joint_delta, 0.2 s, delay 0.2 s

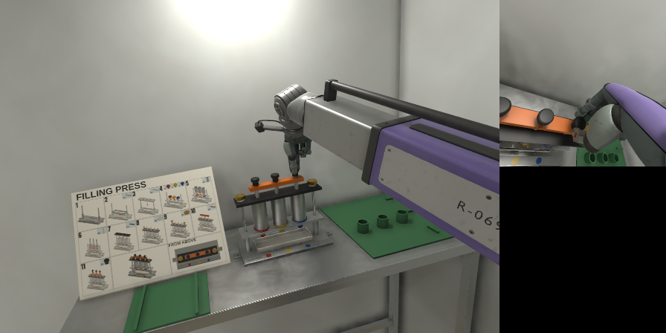R joints -15 104 155 -21 -74 36, 756 136 1105, 0 1 -100, 94 -35 0, 16, tips 14 31 122, 23 61 123, 6 62 123, -8 28 64, -17 31 56. Torso joints 650. Base. Camera 8 356 1366, 95 -12 -29, -16 -98 -14

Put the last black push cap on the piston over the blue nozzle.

R500496499500503502485t501508498i499496499m500496499r500500498l501500501 B500500500
